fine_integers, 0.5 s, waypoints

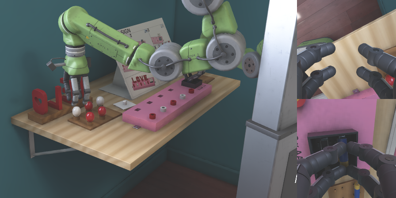R 524 -257 73, 32 9 -94, 90 27 33, 0, tips 18 -6 147, 18 7 148, -18 6 147, -18 -8 147. L 404 405 176, 0 0 -100, 97 -23 0, 30, tips 18 23 147, 18 -23 147, -18 -23 147, -18 23 147. Base. Camera -691 1073 732, 68 -61 -40, -65 -76 4
52429,-25689,7325,17355,23383,3891,0,1843,-645,14711,1842,691,14757,-1842,609,14708,-1842,-782,14690,40419,40494,17624,24639,19447,14,2952,1842,2265,14676,1842,-2287,14681,-1842,-2287,14681,-1842,2289,14679,0,0,0

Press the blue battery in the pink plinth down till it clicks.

52597,-25711,5615,17661,23779,3229,0,1843,-145,14512,1842,-109,14457,-1842,-91,14408,-1842,-182,14490,40446,40502,17607,24642,19449,9,2998,1842,2281,14689,1842,-2322,14690,-1842,-2322,14689,-1842,2324,14688,4,-3,0
